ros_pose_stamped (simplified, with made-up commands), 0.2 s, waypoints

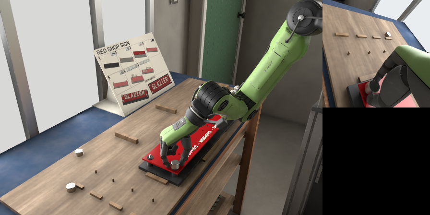R 488 -306 69, 0 0 -100, 82 -57 0, 13, tips 14 27 124, 16 66 126, 7 44 72, -10 42 64. Base. Camera 982 126 579, -63 -63 -45, -71 71 1
pose: {position: {x: 0.4879, y: -0.3065, z: 0.0686}, orientation: {x: -0.887, y: -0.462, z: 0.001, w: 0.000}}
gripper: {position: 0.0133}
thumb: {thumb_x: 0.0144, thumb_y: 0.0266, thumb_z: 0.1244}
index: {index_x: 0.0156, index_y: 0.0657, index_z: 0.1256}
middle: {middle_x: 0.0068, middle_y: 0.0442, middle_z: 0.0717}
ring: {ring_x: -0.0101, ring_y: 0.0418, ring_z: 0.0639}
base: {forward: 0.0000, left: 0.0000, turn_left: 0.000}

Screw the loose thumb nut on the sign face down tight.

pose: {position: {x: 0.4882, y: -0.3066, z: 0.0688}, orientation: {x: -0.887, y: -0.461, z: 0.001, w: 0.000}}
gripper: {position: 0.0136}
thumb: {thumb_x: 0.0044, thumb_y: 0.0276, thumb_z: 0.1244}
index: {index_x: 0.0246, index_y: 0.0657, index_z: 0.1256}
middle: {middle_x: 0.0068, middle_y: 0.0442, middle_z: 0.0709}
ring: {ring_x: -0.0101, ring_y: 0.0417, ring_z: 0.0631}
base: {forward: 0.0001, left: 0.0000, turn_left: 0.000}
